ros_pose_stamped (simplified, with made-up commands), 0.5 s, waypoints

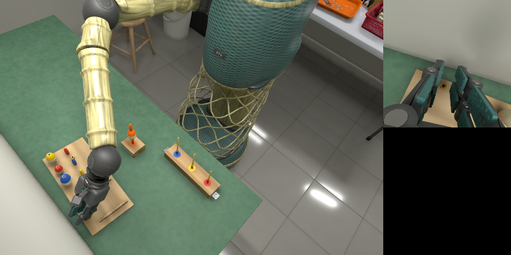R 994 108 870, 54 0 -84, 0 -100 0, 22. Base. Camera 1005 439 1735, -48 -30 -82, -67 73 13
pose: {position: {x: 0.9939, y: 0.1080, z: 0.8702}, orientation: {x: 0.960, y: -0.002, z: 0.280, w: 0.000}}
gripper: {position: 0.0220}
base: {forward: 0.0000, left: 0.0000, turn_left: 0.000}

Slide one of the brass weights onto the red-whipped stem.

pose: {position: {x: 0.9961, y: 0.1054, z: 0.8367}, orientation: {x: 0.959, y: -0.002, z: 0.283, w: 0.000}}
base: {forward: 0.0001, left: 0.0000, turn_left: 0.000}
